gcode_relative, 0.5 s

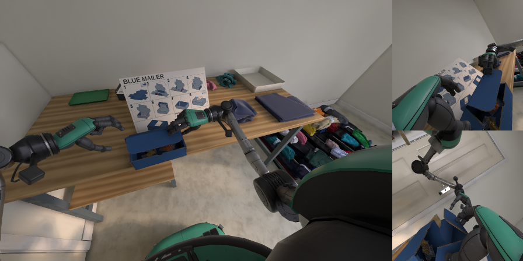R 475 -90 926, 19 74 -65, -28 67 69, 67, tips 15 6 124, 24 88 125, 6 88 125, -9 41 64, -21 39 58. L 472 127 979, 24 -51 -83, -54 64 -54, 62, tips 15 -8 125, 24 -85 125, 6 -86 125, -10 -40 66, -21 -39 59. Base. Head -20 42. Camera 117 -29 1329, 63 -25 -74, -34 -94 3

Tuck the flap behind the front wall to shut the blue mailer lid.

T1 G91 G1 X0.0 Y0.0 Z0.0 A0.0 B0.0 C0.0 S65.2
T2 G91 G1 X-3.0 Y-21.1 Z6.2 A6.2 B10.3 C16.2 S62.3
